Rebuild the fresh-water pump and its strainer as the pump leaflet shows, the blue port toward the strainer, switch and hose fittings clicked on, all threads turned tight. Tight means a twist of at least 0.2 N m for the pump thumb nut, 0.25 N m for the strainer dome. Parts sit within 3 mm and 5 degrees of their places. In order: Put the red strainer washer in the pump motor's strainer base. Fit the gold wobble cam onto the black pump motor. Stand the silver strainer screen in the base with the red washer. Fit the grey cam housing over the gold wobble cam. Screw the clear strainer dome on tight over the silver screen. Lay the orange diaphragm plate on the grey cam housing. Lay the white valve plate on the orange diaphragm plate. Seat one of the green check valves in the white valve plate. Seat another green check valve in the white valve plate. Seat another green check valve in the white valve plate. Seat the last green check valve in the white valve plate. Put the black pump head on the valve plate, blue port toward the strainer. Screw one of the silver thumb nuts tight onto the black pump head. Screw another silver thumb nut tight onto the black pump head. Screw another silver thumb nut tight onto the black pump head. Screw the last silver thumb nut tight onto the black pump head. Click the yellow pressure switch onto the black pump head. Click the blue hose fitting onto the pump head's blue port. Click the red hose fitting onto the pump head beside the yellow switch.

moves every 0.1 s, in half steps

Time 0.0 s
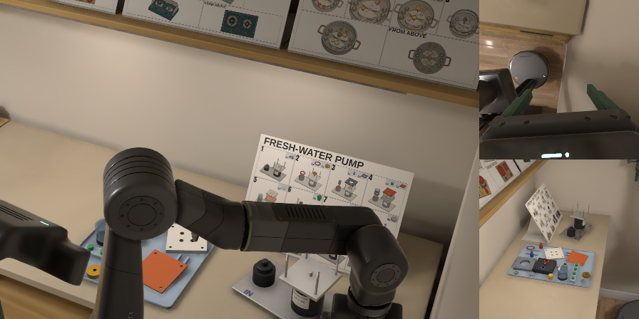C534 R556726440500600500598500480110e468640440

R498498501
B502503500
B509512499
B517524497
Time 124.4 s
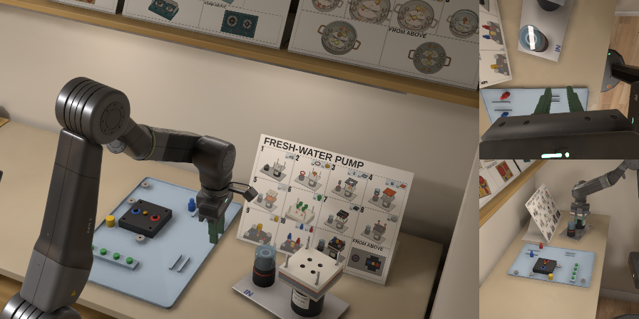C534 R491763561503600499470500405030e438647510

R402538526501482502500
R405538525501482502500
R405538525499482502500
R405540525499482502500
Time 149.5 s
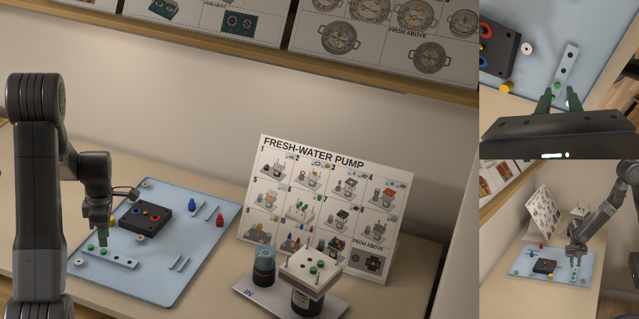C534 R419789583500600500507500400029e407654530

R484524504
R496510501
R501502498500502500500
hold
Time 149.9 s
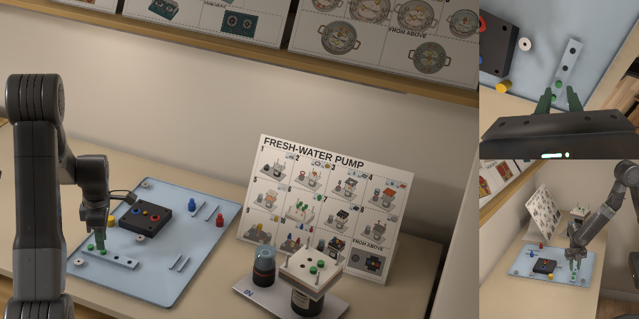C534 R418791584500600500506500400029e406656533

hold
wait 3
R503498497
hold
hold
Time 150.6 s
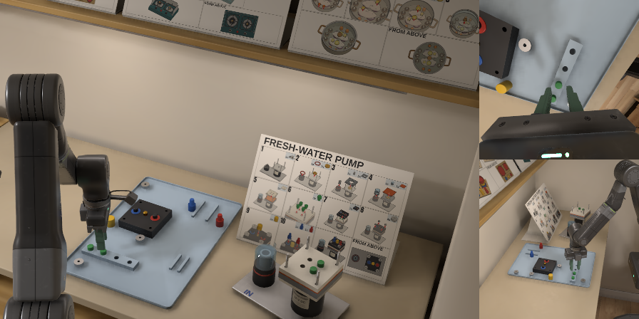C534 R418791584500600500506500400029e406656533

hold
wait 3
R501516498
R501532498
R501536498
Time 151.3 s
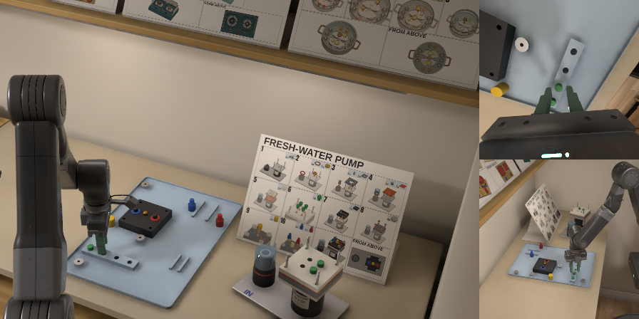C534 R418795584500600500506500400029e406658535

R501528498
R501514498
R501504498500500500471
hold
hold
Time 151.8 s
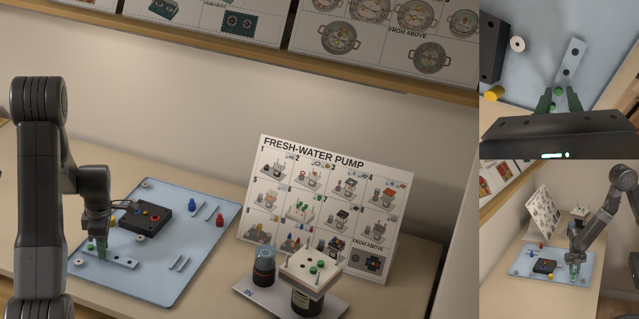C534 R418798584500600500506500400029e406660538

hold
hold
hold
hold
hold
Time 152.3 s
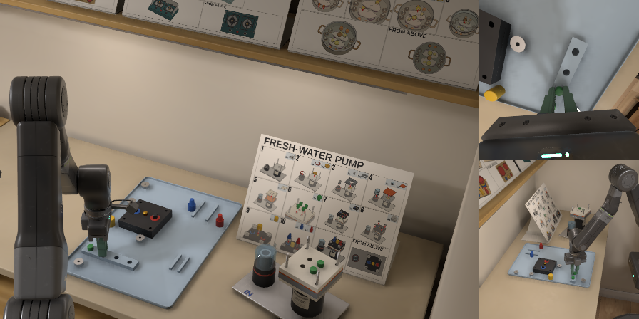C534 R418798584500600500506500400015e406660538

R501486498
R505470497
R525454490
R552446485
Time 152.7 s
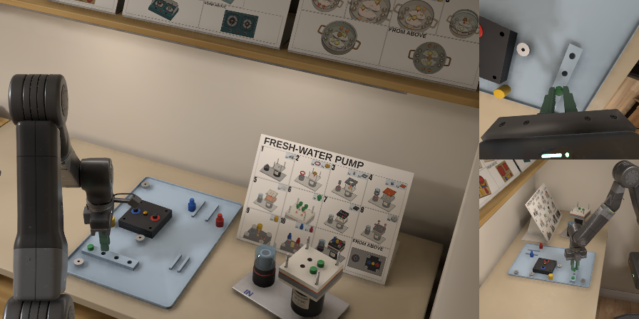C534 R422791583500600500506500400015e407657534

R576450477
R590458474500498500500
R596464472
R596466472
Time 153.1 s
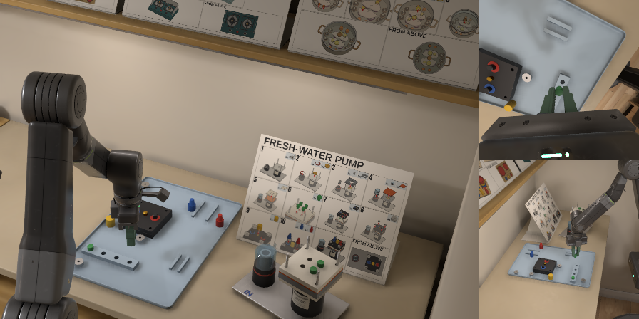C534 R441783578500600500507500400015e417651526

R598466472
R598464472
R596464472
R596464472
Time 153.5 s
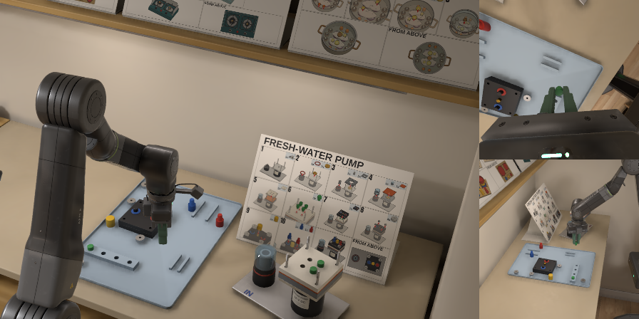C534 R462775572500600500507500400015e426649520

R596464472501498498500
R596466472
R596466472
R596464472498500499500
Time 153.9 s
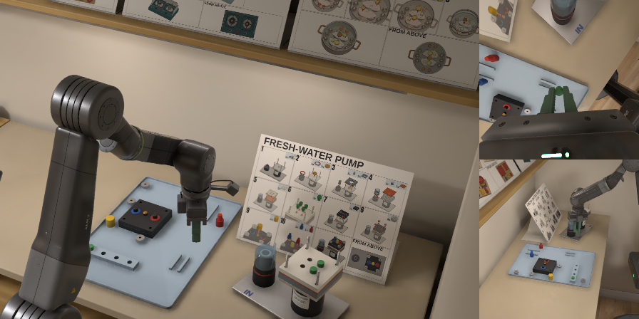C534 R484768566500600501508501400015e435648515

R596464472
R596466473
R596464473501498498500
R594464471
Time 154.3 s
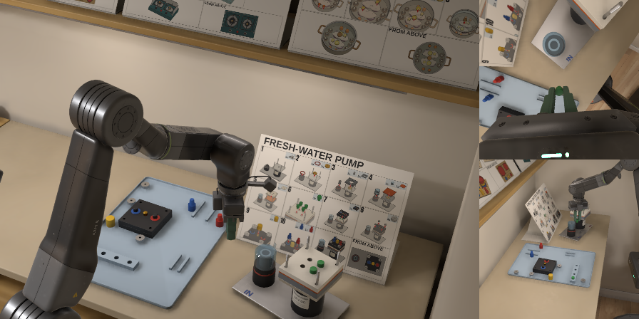C534 R505760561500600500509500400015e443650512

R594464471
R596466472
R596466473
R594468473500498500500
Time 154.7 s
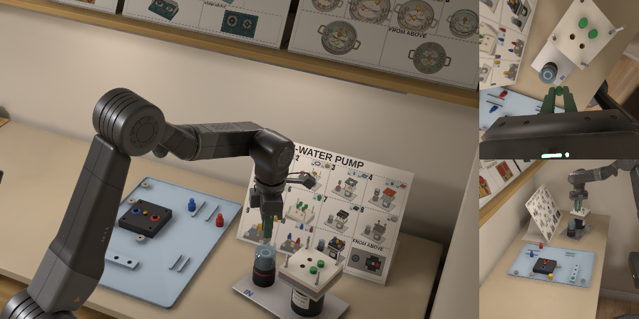C534 R526753555500600500509500400015e453653511

R594470471
R596480472
R592502474
R578524477
